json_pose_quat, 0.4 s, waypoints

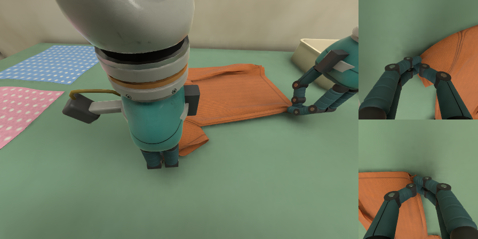R 409 -278 24, 11 1 -99, -99 -8 -11, 0, tips 0 0 143, 12 -2 144, -12 1 145. L 296 24 32, 10 1 -100, 99 7 10, 0, tips 0 -1 144, 12 -1 146, -12 0 145. Base. Head 0 49. Camera 186 0 234, 66 0 -75, 0 -100 0
{"right": {"position": [0.409, -0.278, 0.024], "rotation": [0.039, -0.734, 0.677, -0.036], "gripper": 0.000, "thumb": [0.000, 0.000, 0.143], "index": [0.012, -0.002, 0.144], "middle": [-0.012, 0.001, 0.145]}, "left": {"position": [0.296, 0.024, 0.032], "rotation": [0.033, 0.683, 0.729, 0.037], "gripper": 0.000, "thumb": [0.000, -0.001, 0.144], "index": [0.012, -0.001, 0.146], "middle": [-0.012, 0.000, 0.145]}, "base": [0.000, 0.000, 0.000], "head": [0.001, 0.851]}

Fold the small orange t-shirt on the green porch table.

{"right": {"position": [0.410, -0.278, 0.032], "rotation": [0.039, -0.734, 0.677, -0.035], "thumb": [0.000, 0.015, 0.134], "index": [0.012, -0.011, 0.139], "middle": [-0.012, -0.011, 0.138]}, "left": {"position": [0.296, 0.025, 0.045], "rotation": [0.032, 0.683, 0.729, 0.036], "thumb": [0.000, -0.019, 0.133], "index": [0.012, 0.013, 0.138], "middle": [-0.012, 0.014, 0.138]}}
